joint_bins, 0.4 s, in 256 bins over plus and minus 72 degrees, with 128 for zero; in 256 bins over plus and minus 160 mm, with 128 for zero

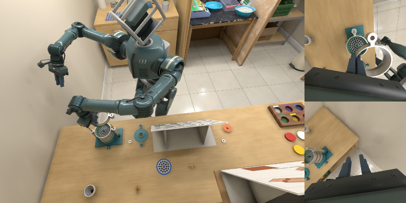R joints 127 72 -112 111 -89 72 28, 494 -331 322, 49 8 -87, 19 -98 1, 26. L joints 103 11 -98 70 -76 90 -11, 524 28 250, -1 1 -100, -94 -35 0, 3. Torso joints 414. Base. Camera 570 535 983, -41 -39 -83, -63 77 -6

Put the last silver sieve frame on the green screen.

128 128 128 128 128 128 128 59 125 126 127 117 126 128 122 0 128 128 128 128
